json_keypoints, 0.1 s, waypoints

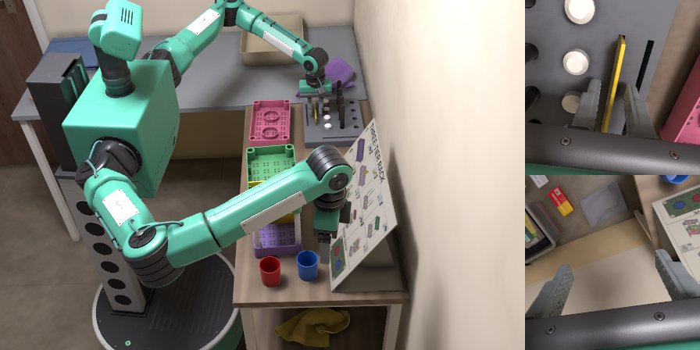R 636 -395 339, -1 0 -100, 6 100 -1, 88. L 541 464 56, 0 0 -100, -99 -13 0, 26. Base. Camera 677 -1195 1269, -15 72 -67, 99 15 -7
{"right": {"points": [636.5, -394.1, 459.1, 632.4, -448.6, 339.4, 639.1, -340.8, 338.9]}, "left": {"points": [541.2, 464.2, 176.1, 518.0, 461.6, 56.2, 563.4, 467.3, 56.1]}, "base": [0.0, 0.0, 0.000]}

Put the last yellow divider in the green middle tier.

{"right": {"points": [636.5, -393.9, 459.2, 632.4, -448.4, 339.5, 639.1, -340.6, 339.0]}, "left": {"points": [541.0, 464.3, 176.3, 530.9, 463.3, 56.3, 550.7, 465.7, 56.3]}, "base": [0.5, 0.1, 0.000]}
